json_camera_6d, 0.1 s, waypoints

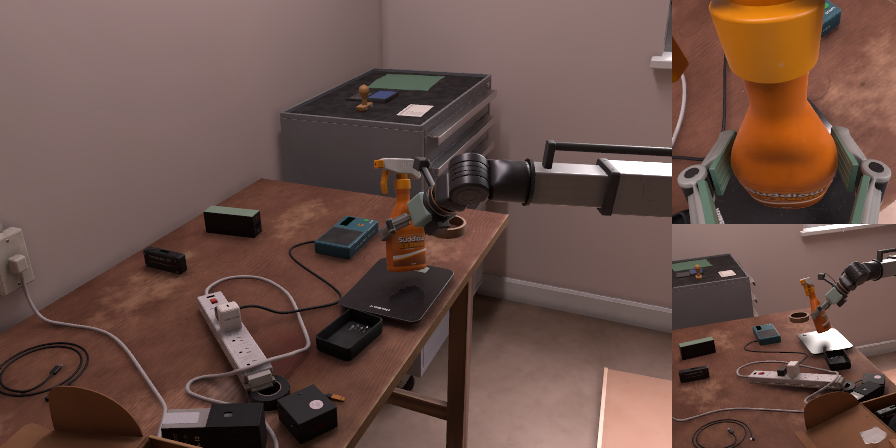R 133 18 1352, -43 42 80, 87 -6 50, 78. Base. Camera 694, -5 -91 -41
{"arm": {"position": [0.133, 0.018, 1.352], "rotation": [-0.259, -0.905, 0.339, 0.865, -0.061, 0.498], "gripper": 0.078}, "base": [0.000, 0.000, 0.000]}

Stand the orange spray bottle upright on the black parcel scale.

{"arm": {"position": [0.107, 0.041, 1.305], "rotation": [-0.352, -0.934, -0.066, 0.697, -0.309, 0.647], "gripper": 0.063}, "base": [0.000, 0.000, 0.000]}
